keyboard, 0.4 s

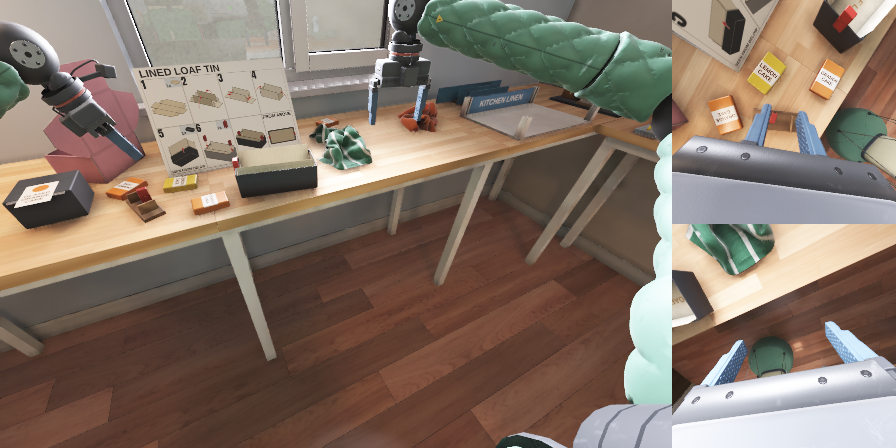R 146 223 672, 0 100 0, 97 0 26, 109. L -460 265 571, 27 93 27, 69 0 -72, 36. Base. Camera 414, 0 64 77, 100 0 0

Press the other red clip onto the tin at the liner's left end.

L> a21 f39 s7 e7
